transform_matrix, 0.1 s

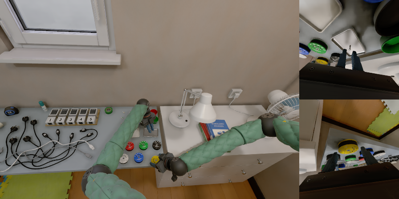R 523 247 831, 49 41 -77, -64 77 0, 71. L 731 263 841, -35 -29 -89, 64 -77 0, 17. Camera 166 377 1719, 70 -10 -70, -8 -99 7
right matrix: -0.591 -0.639 0.492 0.523 -0.489 0.769 0.412 0.247 -0.641 0.003 -0.767 0.831; gripper: 0.071
left matrix: 0.679 0.643 -0.353 0.731 0.573 -0.766 -0.292 0.263 -0.459 -0.004 -0.889 0.841; gripper: 0.017

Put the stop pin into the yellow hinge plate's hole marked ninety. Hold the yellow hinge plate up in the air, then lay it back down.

right matrix: -0.591 -0.640 0.491 0.524 -0.488 0.768 0.413 0.249 -0.642 0.005 -0.767 0.822
left matrix: 0.680 0.644 -0.351 0.731 0.574 -0.765 -0.292 0.264 -0.456 -0.003 -0.890 0.834
